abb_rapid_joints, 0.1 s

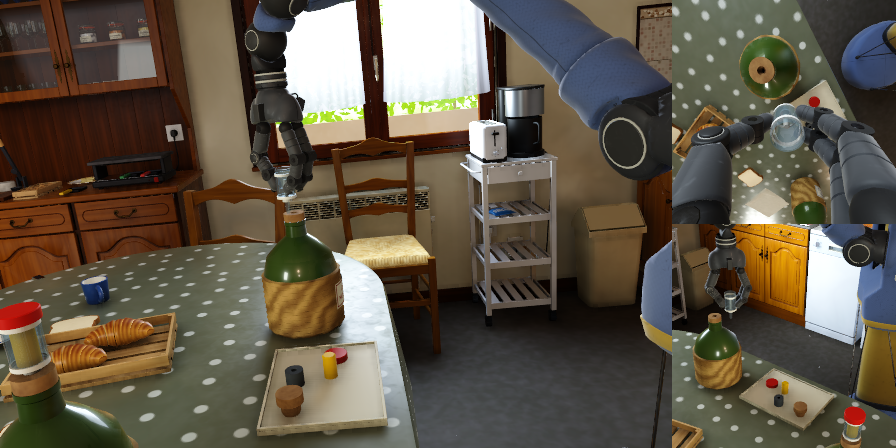R joints -9 133 6 106 -71 39 -2, 605 -606 331, 0 0 -100, -52 86 0, 25, tips 0 -24 175, 15 24 177, -15 24 177. Torso joints 537. Camera 873 446 518, -32 -91 -25, -93 35 -10
MoveAbsJ [-8.7,133.1,6.5,106.4,-70.6,38.8,-1.8], vmax, fine, tool0;
g_MoveTo 25.1;
Set_thumb [0.0,-23.7,175.4];
Set_index [15.2,23.9,177.5];
Set_middle [-15.2,23.8,177.3];
Set_torso [536.9];

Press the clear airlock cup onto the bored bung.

MoveAbsJ [-6.0,133.9,2.0,103.7,-71.9,40.1,-7.5], vmax, fine, tool0;
g_MoveTo 10.3;
Set_thumb [0.0,-3.3,167.2];
Set_index [15.2,6.5,171.8];
Set_middle [-15.2,7.8,172.2];
